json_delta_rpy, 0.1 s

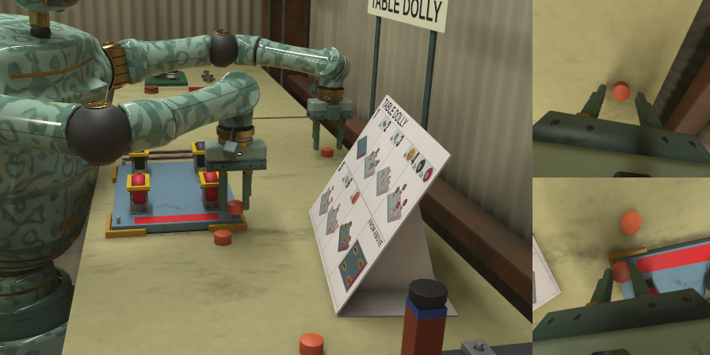R 537 13 49, -1 1 -100, -87 -50 0, 30. L 588 536 30, 0 0 -100, 87 50 0, 52. Base. Camera 961 -1035 495, -31 89 -33, 94 33 2

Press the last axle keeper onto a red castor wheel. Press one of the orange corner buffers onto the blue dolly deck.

{"right": {"position": {"x": 0.0, "y": -0.1, "z": -2.3}, "grip": 0.00}, "left": {"position": {"x": -0.1, "y": -0.7, "z": -3.8}, "rotation": {"roll": 0.1, "pitch": -0.4, "yaw": 0.0}}}
